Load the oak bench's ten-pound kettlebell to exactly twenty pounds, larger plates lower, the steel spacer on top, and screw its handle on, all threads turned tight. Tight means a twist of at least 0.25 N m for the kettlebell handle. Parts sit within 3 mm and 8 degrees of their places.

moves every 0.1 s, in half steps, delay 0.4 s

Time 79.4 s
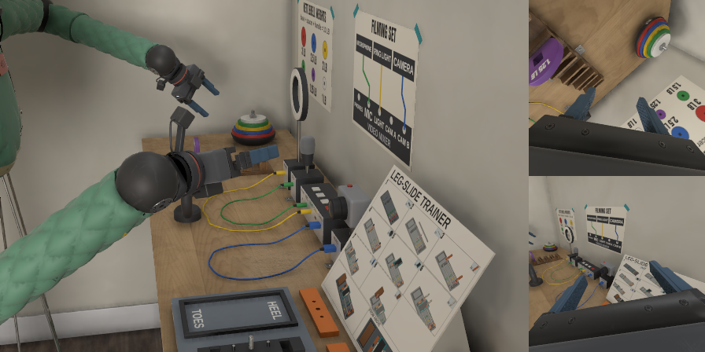C520 R492592535565507576574469440110e349657491 L460636790563572530538438568073e318567835

L466560380464504510500e537528497
L467574386464504510500e536536495
L472580399465504507500e532540492
L479582414468504508500e532542492
L488578430470504507500e531542490
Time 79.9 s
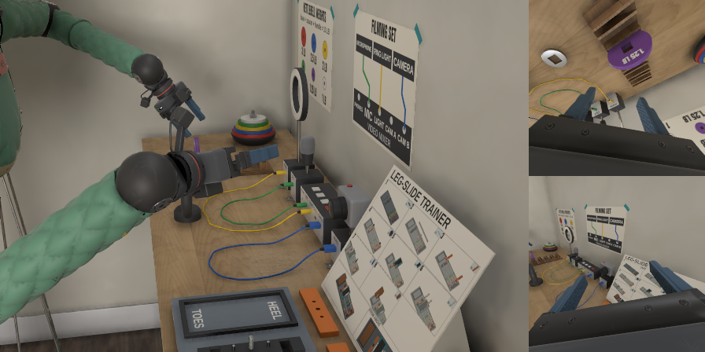C520 R492592535565507576574469440110e349657491 L450646758558582503545465582073e323571834

L495564444476504506500e529536491
L498552458482502505500e526528493
L501532472488502502500
L501520486494502501500
hold
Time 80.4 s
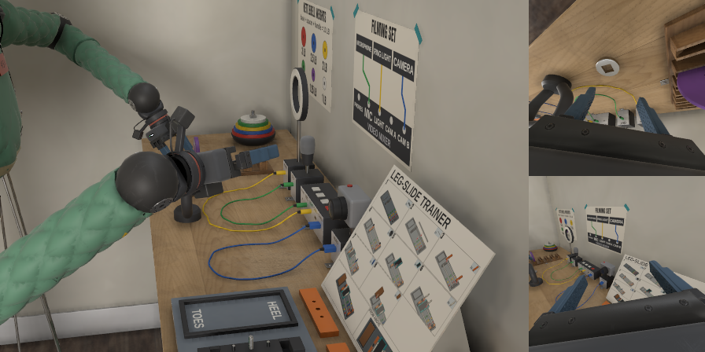C520 R492592535565507576574469440110e349657491 L444666736551583478549493587073e330581832

L499502494
hold
hold
hold
hold
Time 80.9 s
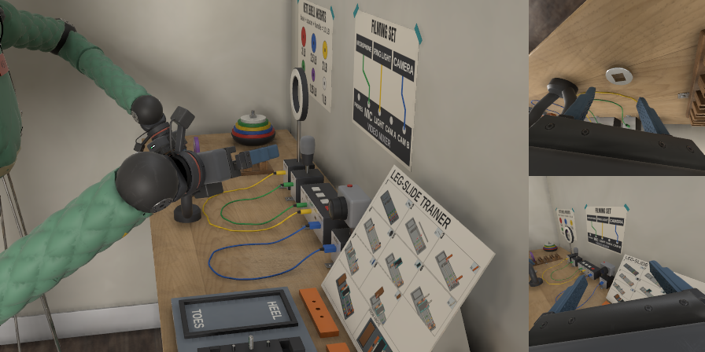C520 R492592535565507576574469440110e349657491 L445672731550582471551500586073e334585831

L498502496
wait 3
L498508496
L502518495
L503532492
L504542491
L503542494
L503534494500500500500
